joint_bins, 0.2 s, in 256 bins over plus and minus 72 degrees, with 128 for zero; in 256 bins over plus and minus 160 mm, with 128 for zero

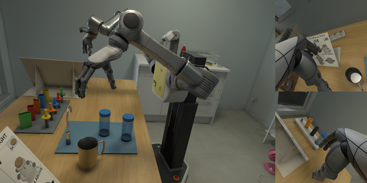R joints 141 43 -118 97 116 -97 133, 619 -152 328, 0 -1 -100, 27 -96 1, 71, tips 12 8 134, 25 94 136, 7 95 136, -11 43 71. L joints 85 93 -52 92 81 -91 44, 609 572 365, 0 0 -100, -91 -42 0, 104, tips 9 10 133, 25 -112 135, 6 -113 135, -11 -113 131. Torso joints 624. Base. Camera 656 1139 601, -29 -88 -39, -96 27 10

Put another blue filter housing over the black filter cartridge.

128 124 135 134 122 137 120 173 128 128 128 128 128 128 128 128 128 128 128 128 128 128 128 128 128 128 128 255 128 128 128 128 128 128 128 128 128 128 128 128 129 128 128 128
